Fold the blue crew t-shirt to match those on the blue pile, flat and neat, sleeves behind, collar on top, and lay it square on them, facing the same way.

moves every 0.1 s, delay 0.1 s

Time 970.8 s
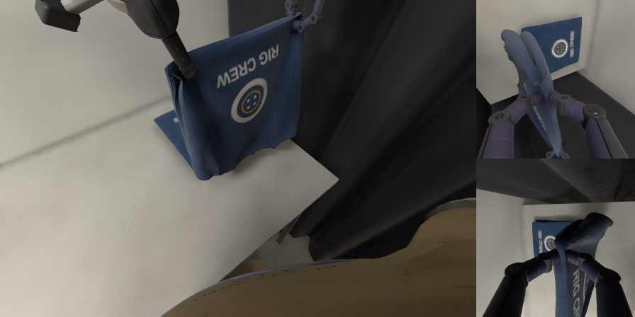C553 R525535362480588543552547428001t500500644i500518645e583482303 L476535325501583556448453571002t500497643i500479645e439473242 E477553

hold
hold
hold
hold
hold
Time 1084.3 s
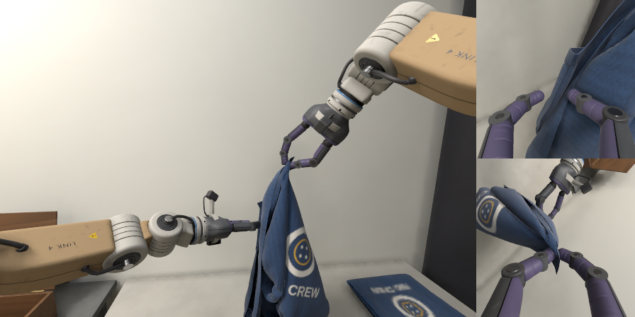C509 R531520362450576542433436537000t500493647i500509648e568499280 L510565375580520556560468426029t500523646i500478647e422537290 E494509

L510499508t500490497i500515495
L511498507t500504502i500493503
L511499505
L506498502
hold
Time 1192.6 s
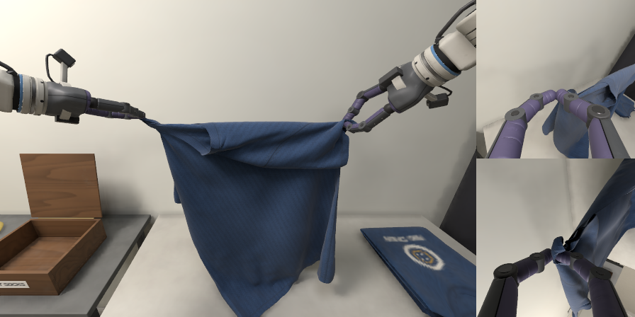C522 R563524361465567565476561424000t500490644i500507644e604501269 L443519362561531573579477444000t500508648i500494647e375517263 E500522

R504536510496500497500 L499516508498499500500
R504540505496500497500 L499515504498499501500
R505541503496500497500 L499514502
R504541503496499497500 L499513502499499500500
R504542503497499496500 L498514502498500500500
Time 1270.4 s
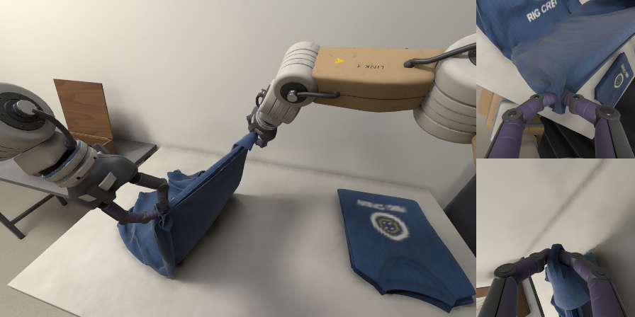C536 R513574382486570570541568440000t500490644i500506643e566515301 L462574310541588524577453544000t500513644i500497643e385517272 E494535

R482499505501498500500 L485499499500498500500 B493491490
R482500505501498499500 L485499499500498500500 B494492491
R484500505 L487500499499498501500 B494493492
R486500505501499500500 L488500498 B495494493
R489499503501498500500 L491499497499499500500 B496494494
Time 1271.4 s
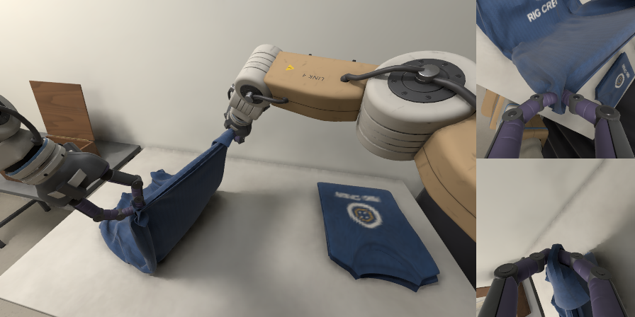C536 R496574387482570570544569442000t500490644i500506643e547520300 L450574312539588526574453548000t500513644i500497642e378519266 E494535

hold
hold
R502499498500500500500 L501499499500500500500
hold
hold
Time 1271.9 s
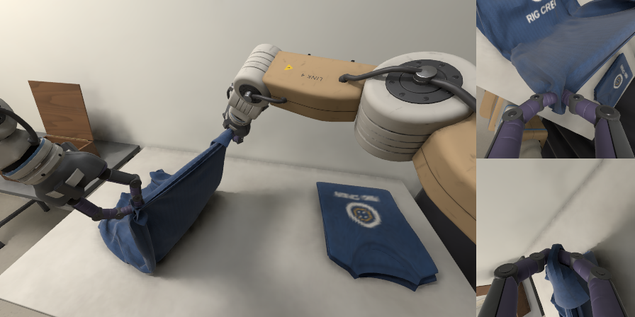C536 R495573387481570569544569442000t500490644i500506643e547520299 L449574313539588528574452547000t500513644i500497642e377520265 E494535

hold
E501502
E515514
E537534
E555551
E556551
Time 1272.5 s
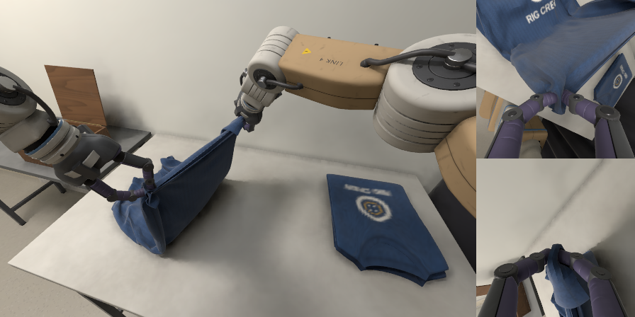C540 R508572387487570570539569439000t500490644i500506643e553518296 L457572317541588524577452541000t500513644i500497642e381518276 E499540

E538535
hold
hold
Ri500466476
hold
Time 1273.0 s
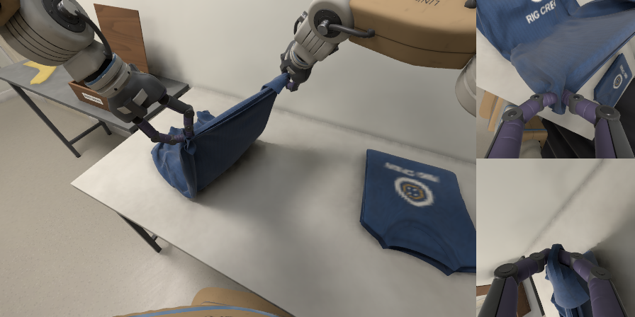C549 R535568386499570571529569433000t500490644i500506643e564515288 L472568325545588517583452528000t500513644i500497642e391515297 E509549

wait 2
R506505495499500499500 L505505492498500501500e504497502
R511511491498500499500 L509510488497500502500e508494503
R514514488498500498500 L512513485497500503500
R516516486497500498500 L513515484497500503500
R516517486497501498500 L513517483496500502500
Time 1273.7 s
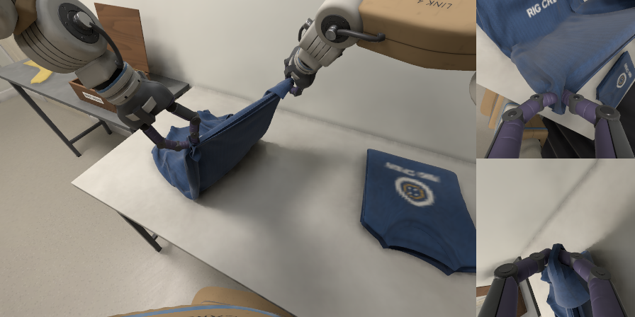C549 R537571384499571570529567432000t500490644i500506643e568515288 L474571323543589516584454529000t500513644i500497642e394513298 E509549

R516518486497501498500 L514518482496501502500
R516519485496500497500 L514519482496501503500
R517520484496500497500 L516520481496500503500
R519521484496500498500 L517520480495500503500
R520522483495500498500 L517521479495500503500
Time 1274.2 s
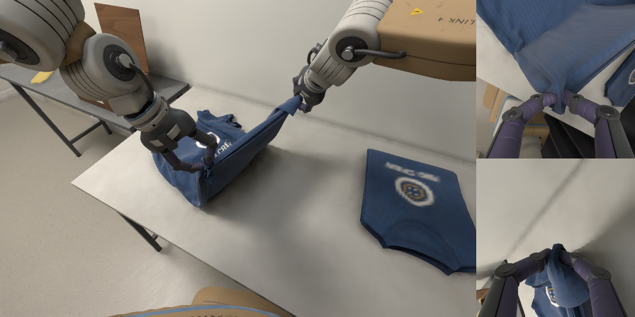C549 R544580376502575566531562428000t500490644i500506643e577516288 L481581316540591510586459531000t500513644i500497643e402515304 E509549

R520522482495500497500 L517522479495500503500
R520523482495501497500 L518523478495501503500
R520524482495501497500 L518524477495501503500
R520524482495500497500 L518524478495500503500
R521525481495500497500 L518525477495500504500
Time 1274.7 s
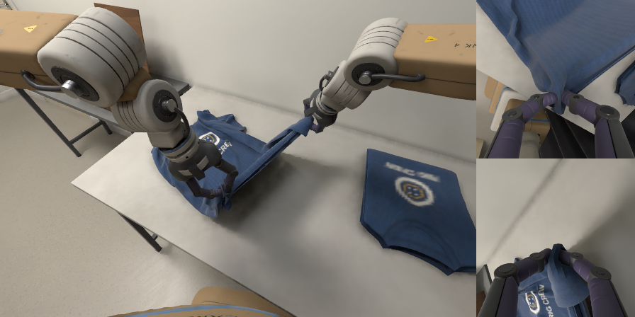C549 R553592368506580560533555423000t500490644i500506643e585519288 L491592307535594503588466533000t500513644i500496643e415520310 E509549

R521525481495500497500 L518525477495500504500
R520524481496500497500 L518523477496501503500
R518522483497500497500 L516521479496501502500e525514503
R518521483497499498500 L515521479496500502500e524513502
R517520484496499498500 L514521479497500502500
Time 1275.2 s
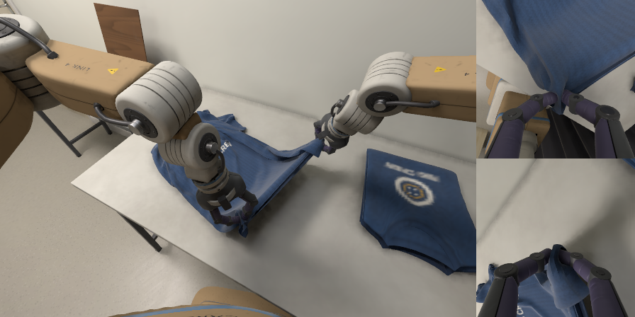C549 R563605358509584553535547419000t500490644i500506643e593524287 L500605297530595496590473535000t500513644i500496643e430527313 E509549

R517519484496499498500 L515519480497501502500
R516520484497499498500 L515520480497501502500e523523498
R516519485497499498500 L514519481497500502500e520522498
R516519485497499498500e509508497 L513519481497500502500e520519497
R516518485497499499500 L513518481497500502500e521516495
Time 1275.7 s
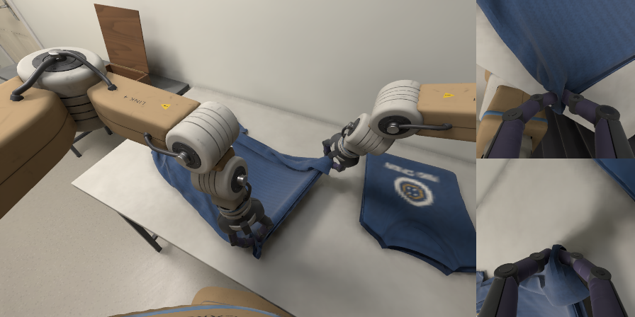C549 R571616350510587548537542417000t500490644i500506643e600529285 L508616289527596491591478535000t500513644i500496643e443537312 E509549

R514515486497499499500 L513516482497501501500e518512495
R514519485497500498500 L511518482497501502500e519514494
R513516488498500498500 L510516484497500502500
R509514492498499498500 L507514487
R504513495 L502513491498500501500
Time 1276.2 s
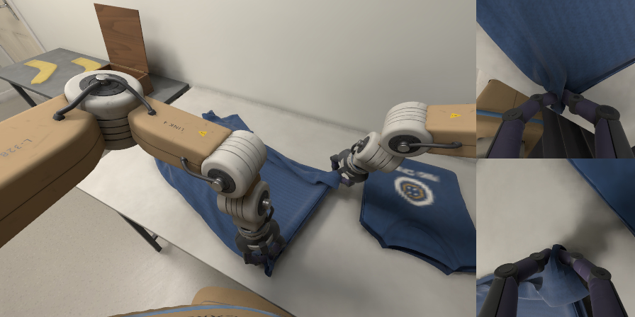C549 R579627342511590543539536415000t500490644i500506643e604532282 L516627281523596486592483536000t500513644i500496643e453543309 E509549

R500511499499500499500 L498512494
R499510501499500499500 L497510497498501501500
R498509502499500499500 L496509498
R498508501499500499500 L496508497
R499504501
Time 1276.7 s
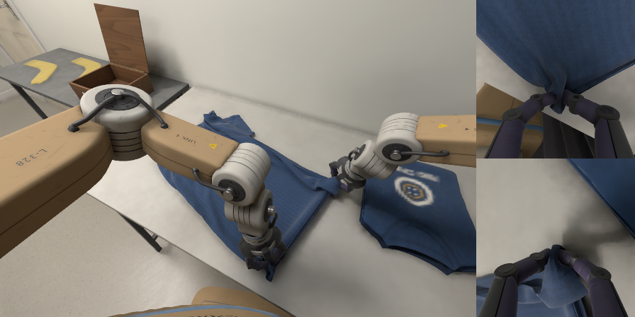C549 R580633341512591541539533414000t500490644i500506643e603536283 L517633280522596484592485535000t500513644i500496643e455547308 E509549

L497501496
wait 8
Ri500466476
Rt500518490i500476485 L499499495t500481490i500522486
R501498501t500498498i500500498 L499498495t500500498i500498499
R502498501t500482502i500521503 L499498495t500515501i500477503
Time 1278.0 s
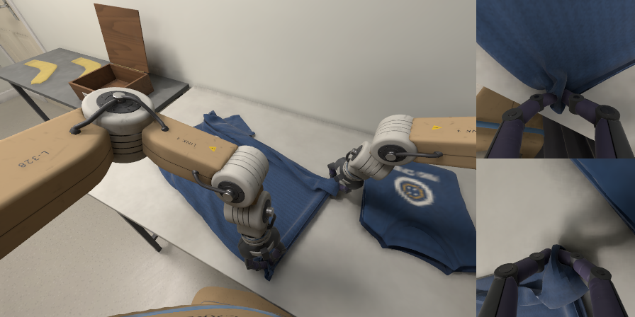C549 R579634342512591540539532414000t500490644i500507643e602537284 L517634280522596485592485535001t500513644i500496643e454548308 E509549

R502498501t500478502i500525503 Lt500518502i500472504
Rt500482502i500522503 L499498497499500500500i500476503
R499498499t500493500i500510501 Lt500506501i500489501
Rt500499500 Li500497500
Rt500501500i500500501
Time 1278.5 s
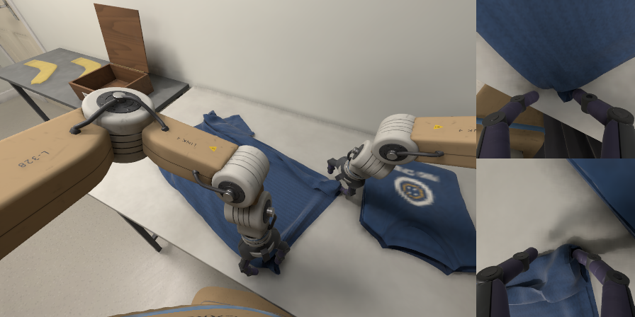C549 R581634342513591540540532414046t500468646i500531646e602537284 L517634279522596483592485535045t500531646i500470646e455548308 E509549

Ri500499500
Ri500499500
hold
R498498499
R498498500
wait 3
R500494499 L500495498
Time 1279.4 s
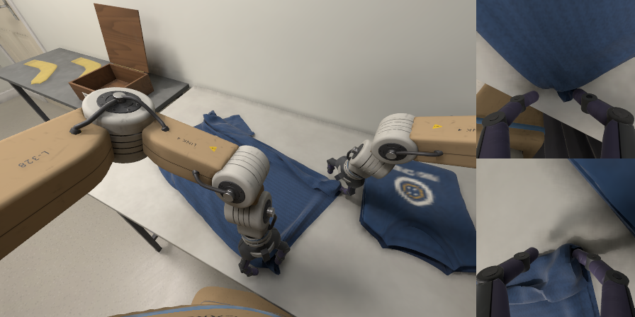C549 R580634343513591540540532414045t500469646i500531647e602537284 L517634279522596483592485535046t500532646i500469646e455548308 E509549

R501490500 L501491498
R502487501 L502488498
R503487501 L502487497
R504487501 L502486497
R504485501 L501486498
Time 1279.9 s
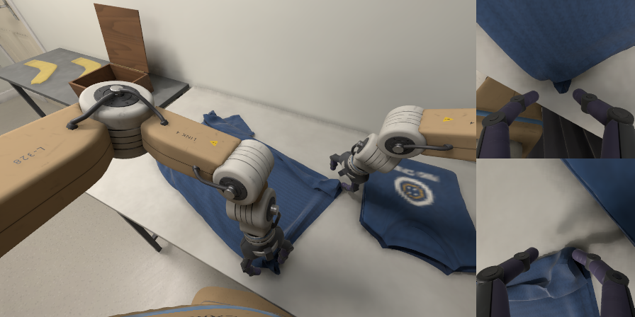C549 R582629343513591540540533414045t500469646i500531647e603534283 L518629279522596483592485535046t500532646i500469646e455546308 E509549

R503483499499501500500 L498484501500498501500
R501481496499503501500 L494482504500496502500
R499479490498505503500 L486479511501494503500
R498477485496508504500 L479477517501491504500
R496475482495509505500e502493499 L474475520501490506500e482471505
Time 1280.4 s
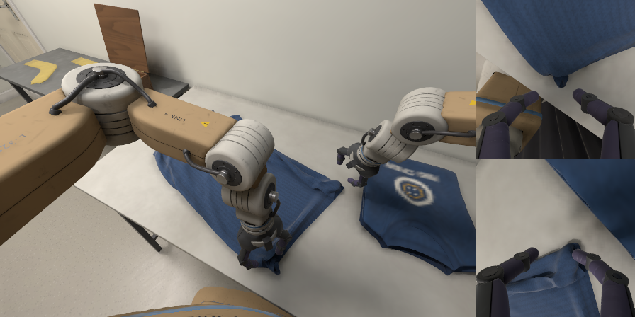C549 R583621342512591539535532412045t500469646i500531647e606529281 L516621281520597485591487540046t500532646i500469646e454540309 E509549

R496474482495509505500e502483495 L473475521501489506500e483467503
R497474481495510505500 L473474521501489506500e481465501
R496473480495510505500 L472474522501489506500e481468499
R495478478494510505500 L471479525501489505500e478475499
R495484475494511504500 L468485528501490504500
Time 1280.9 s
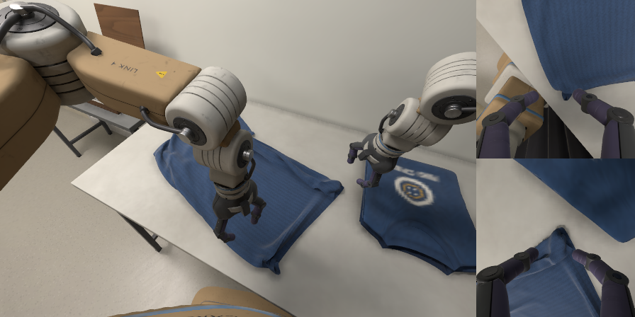C549 R581608333509595529517527405045t500469646i500530647e609520277 L502608293513599491582495557046t500531646i500469646e444523311 E509549

R493489473495511503500 L467489528501492504500
R493490472495511503500e500488495 L466490529501492503500e474485497
R494491472495511503500e499486495 L468491528501492503500e475484496
R494490471495511503500e499486495 L467491529502492503500e476489496
R494491473495510503500e500487494 L469492528502492503500
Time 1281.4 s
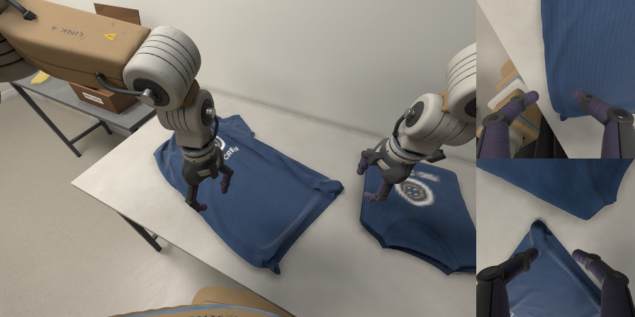C549 R578602317507598518494519402045t500469646i500530647e611513274 L484602310508600494570498571046t500531646i500469646e429515310 E509549

R494492473495510503500e501490494 L469491528501492502500
R495492474495510502500 L470492526501492502500
R495491475496510502500 L471492525502493503500e488488494
R495492476496509503500e502492494 L471492525502493503500e491487493
R495493476496509503500e500489493 L473492524501493502500
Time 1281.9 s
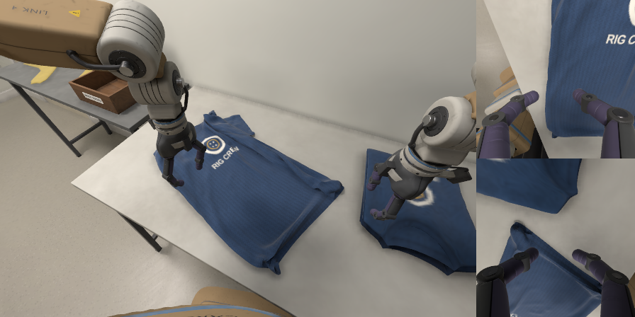C549 R576598305506599511477512403045t500469646i500530647e613508270 L469599324505600497561500580046t500531646i500469646e418511308 E509549

R495493478496508503500e501491493 L475493522501494502500
R495492479496508503500 L475493521501494502500
R496493480496508502500 L477493521502494502500
R497494481497507502500 L479493519502494502500
R497494482497506502500 L480494517501495502500
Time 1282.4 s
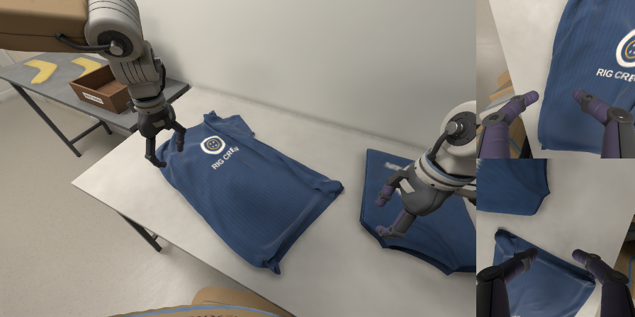C549 R574595293502600503460504408045t500469646i500530647e615504266 L455595338502600499550500587046t500531646i500469646e413509306 E509549

R497495484497505502500 L483495514501496502500
R497497491498503501500 L490496508
R499498496
hold
hold
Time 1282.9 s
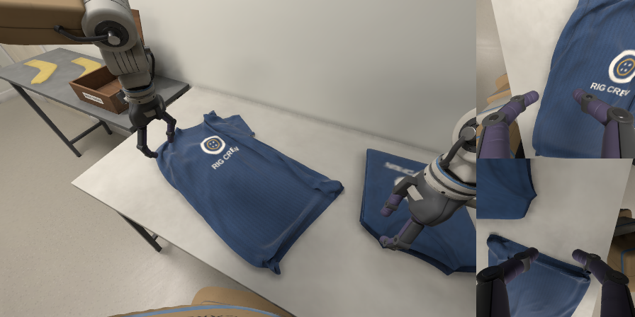C549 R573594288500600500455500411045t500469646i500530647e616504263 L449594343500600500546500589046t500531646i500469646e413508305 E509549

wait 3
L500499498
hold
R500499499
hold
hold
B501503498
B503510493
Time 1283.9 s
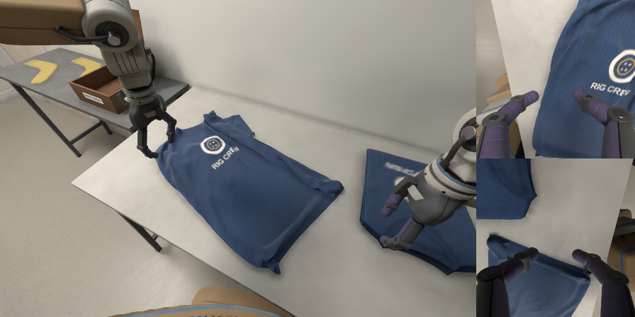C549 R573594288500600500455500411045t500469646i500530647e616504263 L449594343500600500546500589046t500531646i500469646e413508305 E509549

B505521486
B508532478
B512542472
B515552466
B516557462
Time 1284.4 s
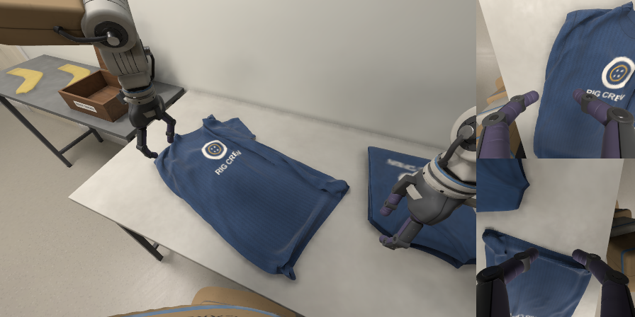C549 R572594288500600500455500411045t500469646i500530647e617504265 L449594343500600500546500589046t500531646i500469646e413508304 E509549

B518562458
B518564457
B518563458
B518561459
B517558461
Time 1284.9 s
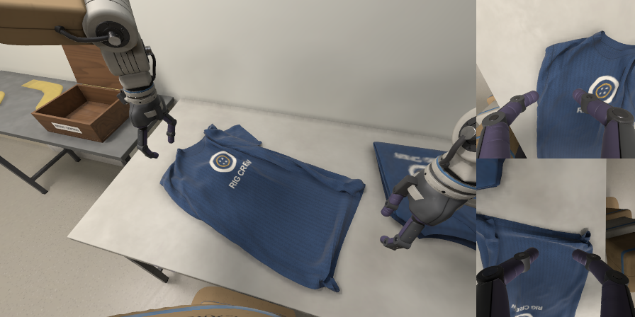C549 R573594288500600500455500411045t500469646i500530647e617504263 L449594343500600500546500589046t500531646i500469646e413508306 E509549

B514551466
B512543472
B509533478
B506522486
B502510493
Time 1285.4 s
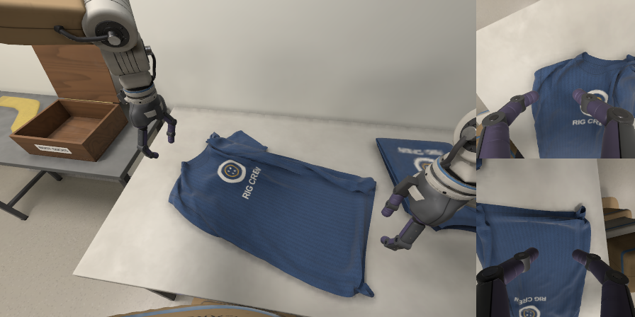C549 R573594287500600500455500411045t500469646i500530647e618504263 L450594343500600500546500589046t500531646i500469646e414508305 E509549

hold
hold
hold
hold
hold
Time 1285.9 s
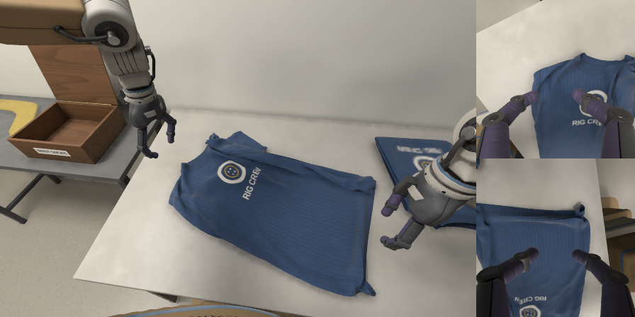C549 R573594288500600500455500411045t500469646i500530647e616504263 L449594343500600500546500589046t500531646i500469646e412508305 E509549

hold
hold
E495505
E480520
E465535
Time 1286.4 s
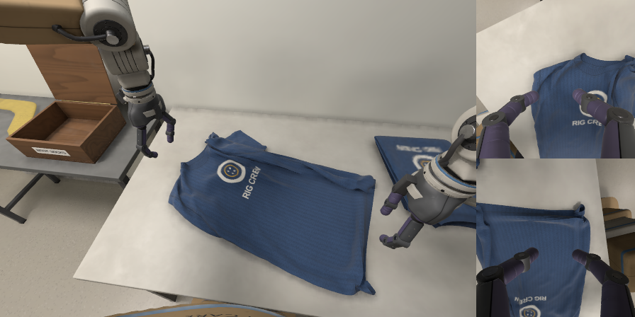C550 R572594289500600500456500410045t500469646i500530647e616503265 L448593342500600500545500589046t500531646i500469646e412508305 E508549

E463537
hold
hold
hold
hold
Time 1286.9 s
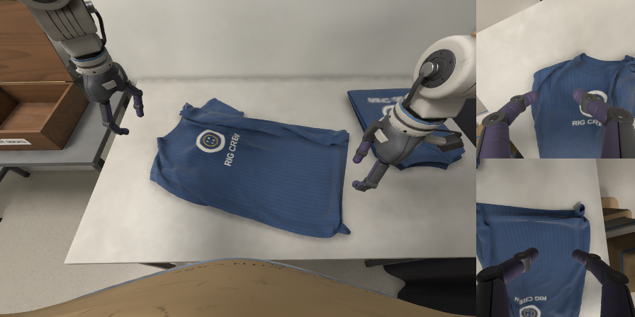C558 R563591300500600500469500405045t500469646i500530647e610501283 L433591336500600500532500595046t500531646i500469646e402505294 E500557

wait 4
R500500499e499499503 L500500499e502500503
Re498497505 Le502497504
Re498495507 Le501495504
Re498495507 Le501494504
Re498495507 L500499498e501494504
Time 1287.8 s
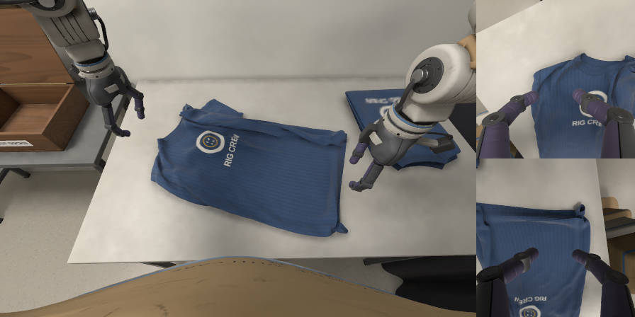C558 R563595301500600500469500405045t500469646i500530647e610503285 L433594337500600500532500595046t500531646i500469646e402507295 E500557

R499498498e498495506 Le502494504
Re498496505 L500498498e502496503
R500498499
hold
hold
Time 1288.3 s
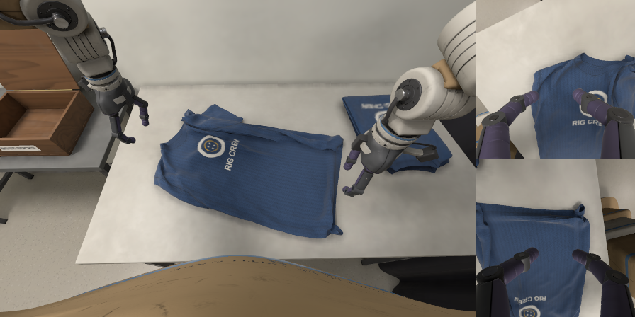C558 R563601301500600500469500405045t500469646i500530647e609507287 L433601337500600500532500595046t500531646i500469646e402511296 E500557

hold
hold
R501504495 L500504497500498500500t500498500i500501500
R503510491 L500510495500497500500t500491498i500512498
R504514488 L500514493500496500500t500496500i500504500
R504515487 L500515493500495500500t500490498i500513497
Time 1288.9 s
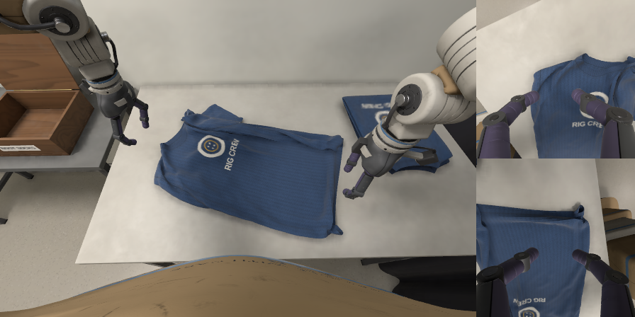C558 R563602300500600500469500405045t500469646i500530647e610508288 L433602336500600500530500595044t500530646i500470646e402512296 E500557

R505517486 L500518492500494500500t500501501i500498501
R505519485 L500519492501494500500
R505520484 L500521491501493500500
R506521484 L500522490500493500500
R506520484 L500521490500493499500
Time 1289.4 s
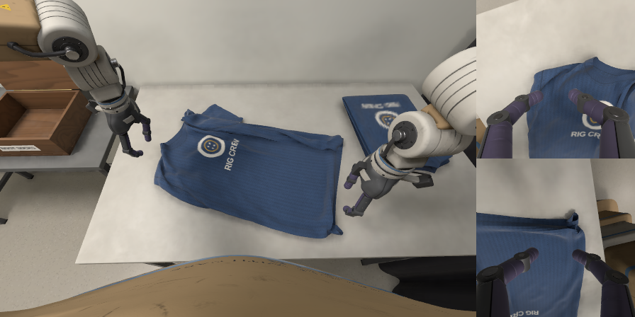C558 R566613293500600500469500405045t500469646i500530647e612516289 L433613332499600500519500598034t500526646i500475646e399519297 E500557

R506520484 L499521491500493499500
R505520484 L499521491500494500500
R505519485500499500500 L500520491500494500500
R505518486e505522499 L500518492501494500500
R505516487e506521498 L500517493501495500500
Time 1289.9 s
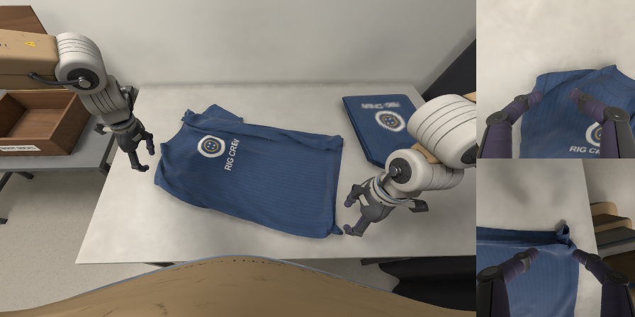C558 R569624285500600500470500405045t500469646i500530647e614526290 L433625328500600499507501600036t500526646i500474646e398527298 E500557

R504514488 L500515493500495500500
R503512490 L500512493500496500500
R502507493 L500506496
hold
L500499499
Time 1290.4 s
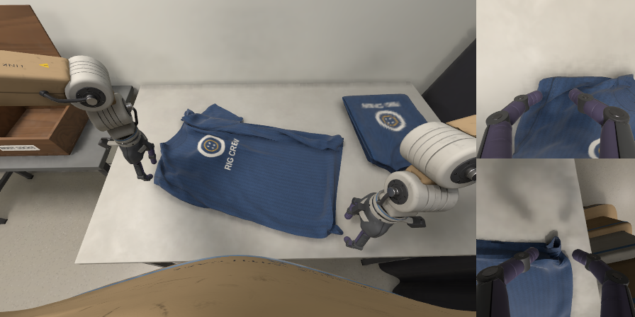C558 R571631280500600500470500405045t500469646i500530647e616534289 L433632325500600500500500600036t500526646i500474646e397532298 E500557

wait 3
R499498500
L499499499
hold
hold
L500498499
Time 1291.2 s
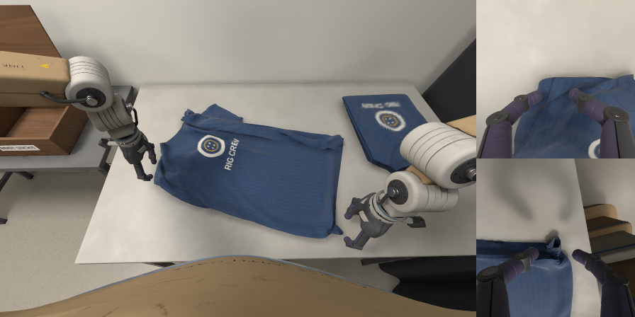C558 R571631280500600500470500405045t500469646i500530647e616533289 L432633326500600500500500600036t500526646i500474646e397532298 E500557

hold
R499504499 L499503499
R499512499 L499511499e505506502
R499517500e502521497 L498518498e506510503
R499519500e502525495 L498519498
R500517499 L498516498
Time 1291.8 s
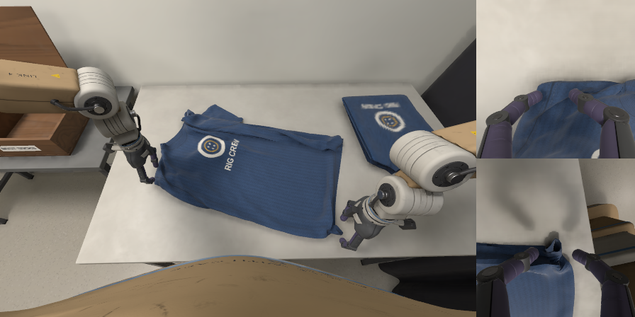C558 R571637280500600499470500405045t500469646i500530647e616539289 L432638326500600500500500600036t500526646i500474646e398535299 E500557

R500511499501500500500 L499510499
R500507499 L500507499
R500506499 L500506499
R500505499 L500505498
hold
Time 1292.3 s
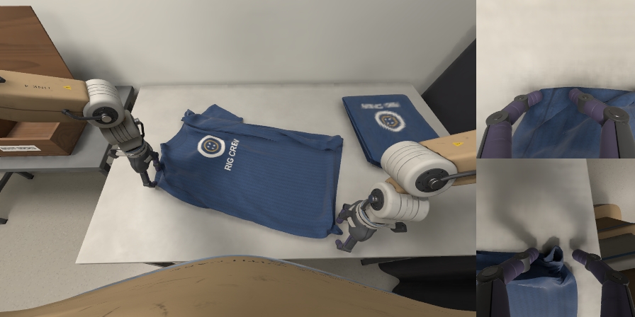C558 R571644280500600500470500405045t500469646i500530647e616545288 L432644326500600500500500600035t500526646i500474646e400539299 E500557

hold
hold
Rt500511500i500489500 Lt500495500i500504500
Rt500504500i500494499
Rt500514496i500479493 Lt500495500
Rt500505500i500495500 Lt500496500i500504500
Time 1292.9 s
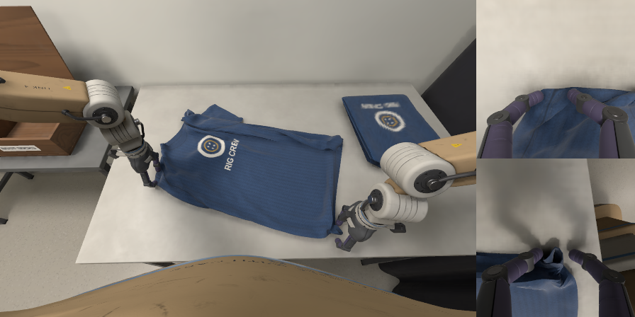C558 R571644280500600500470500405032t500475646i500524647e616546288 L432644326500600500500500600030t500523646i500477646e399539299 E500557

Rt500503501 Lt500494498i500508498
Rt500503500i500496500 Lt500483493i500525490
Rt500516494i500476490 Lt500474487i500536480
Rt500521491i500469485 Lt500482492i500525487
Rt500512496i500483493 Lt500490497i500513495
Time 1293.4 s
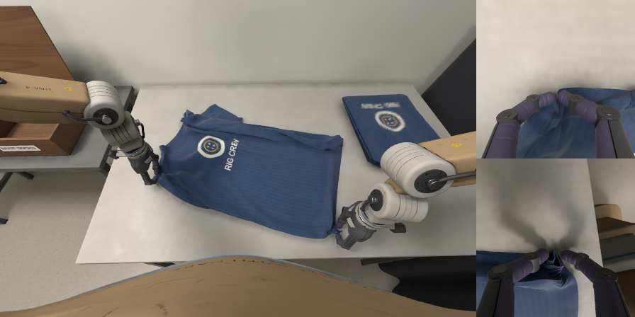C558 R571644280500600500470500405015t500483645i500514645e616546287 L432645325500600500500500600002t500511642i500492641e399539299 E500557

Rt500505499i500494499 Lt500495499i500506499
Rt500503500i500498500 Lt500497500i500503500
Rt500502500i500500501 Lt500499501i500501501
Rt500501500i500501501 Lt500500501i500499501
Rt500500501i500502502 Li500499502
Ri500503502 Lt500501501i500498501
Rt500507498i500492497 Lt500494498i500509497
Rt500517491i500477487 Lt500484493i500523488
Rt500526484i500465475 Lt500475485i500536476
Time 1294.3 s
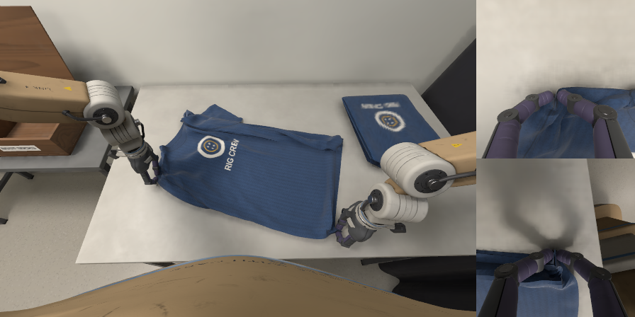C558 R571644280500600500470500405000t500490645i500507644e616546287 L432645325500600500500500600003t500510644i500490644e399539299 E500557

Rt500526484i500464474 Lt500474484i500536475
Lt500474484
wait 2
R500495500 L499496500
R501492501 L499492500
R501489502 L500489500
R501488502 L500488500
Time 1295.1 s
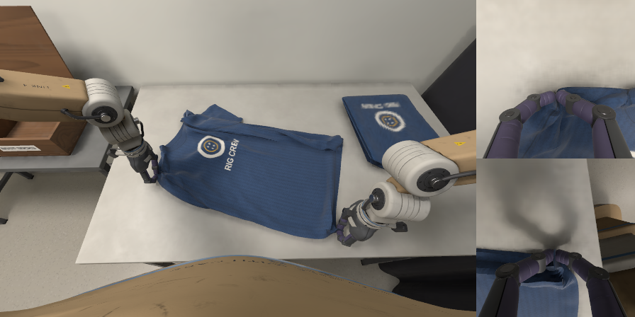C558 R571643280500600500470500405000t500492644i500505644e616545287 L432643326500600500500500600000t500509644i500492644e399538299 E500557

R502487503 L500487500
R502486504 L499486501
R503483508501499500500 L499483504501499500500
R505482512502499500500 L500481506502498500500
R506480516502498500500 L500479508502498500500
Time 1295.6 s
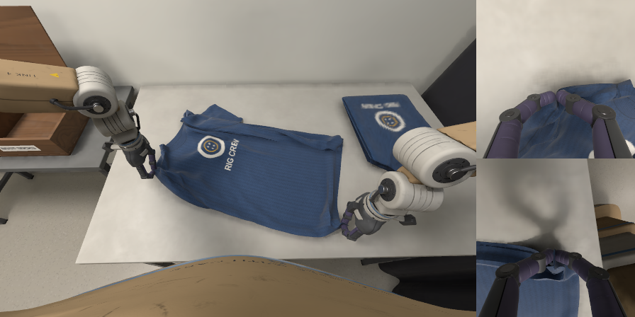C558 R572636283500600501470501405000t500492644i500505644e618539286 L431637327500600501499499600000t500509644i500492644e398534298 E500557

R506479520503497499500 L499478510503498500500
R507478521503497499500 L499478511503498500500
R507478522503497500500 L499477511503498500500
R508478521503497500500 L499477511503498500500
R507479520503498499500e503483496 L499478510503498500500
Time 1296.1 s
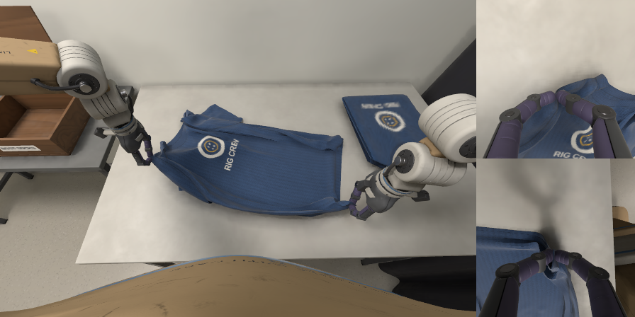C558 R576625294500600506475506403000t500492644i500505644e622531283 L431626333500600506495494600000t500509644i500493644e397528298 E500557

R506480519504498499500 L499479510503498500500
R505481518503497499500 L499481509503498500500
R505482516503497500500 L499482508503499500500
R505483515503498500500 L499483508503499500500
R505485513503499500500 L500484507503498500500
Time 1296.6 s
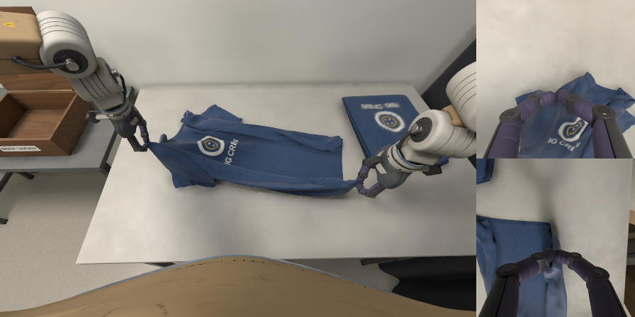C558 R579616305500599511480511403000t500492644i500505644e624524280 L431616338500599511492489599000t500509644i500493644e396522297 E500557

R504487512502499499500 L500487505
R502491507 L499491503
hold
hold
hold
